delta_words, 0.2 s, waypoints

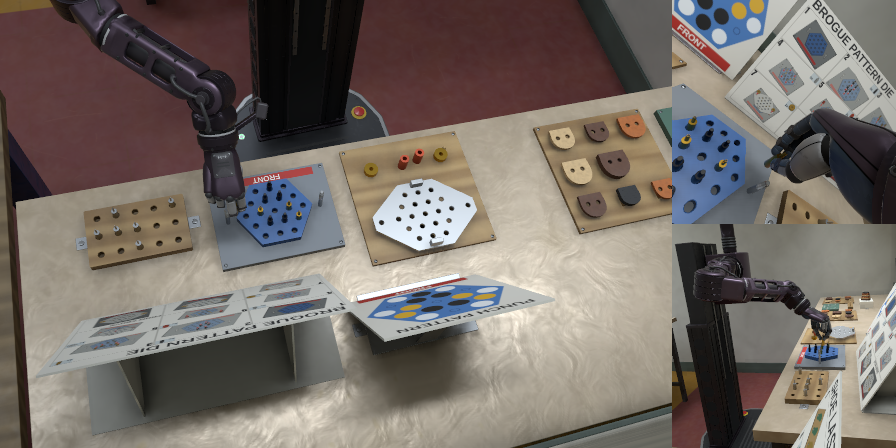R -84 1000 495, 2 100 -9, 21 -9 -97, 1, tips 12 32 104, 20 46 105, 5 45 105, -9 35 47, -18 35 43. Base. Camera 1908, 8 90 42, 100 -9 0

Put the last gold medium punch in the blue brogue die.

R right 28 down 18 near 1 ccw 2 close 1t500510496i499494498m500495498r500500500l500500500 B500500500
